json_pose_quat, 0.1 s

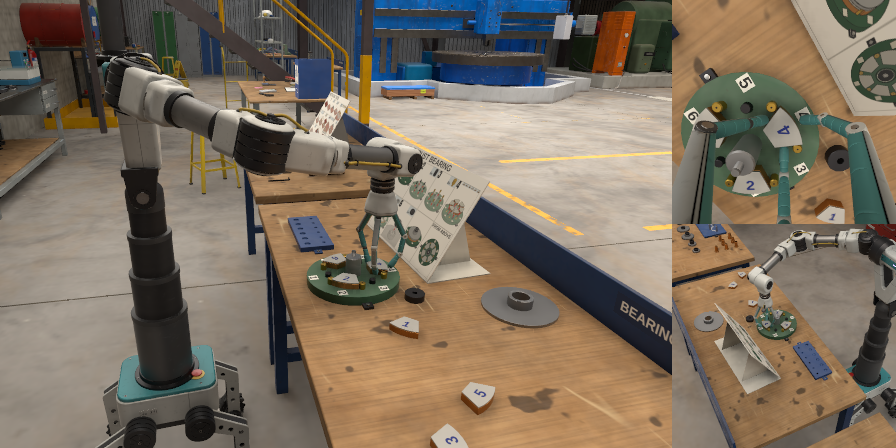R 574 -339 863, 0 0 -100, 45 -89 0, 54, tips 0 -34 199, 29 17 200, -29 17 200. Base. Camera 124 -1410 1434, 28 89 -37, 96 -29 1
{"arm": {"position": [0.574, -0.339, 0.863], "rotation": [0.001, -0.973, -0.232, 0.000], "gripper": 0.054, "thumb": [0.000, -0.034, 0.199], "index": [0.029, 0.017, 0.200], "middle": [-0.029, 0.017, 0.200]}, "base": [0.000, 0.000, 0.000]}

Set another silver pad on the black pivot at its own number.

{"arm": {"position": [0.574, -0.339, 0.895], "index": [0.029, 0.017, 0.199]}}
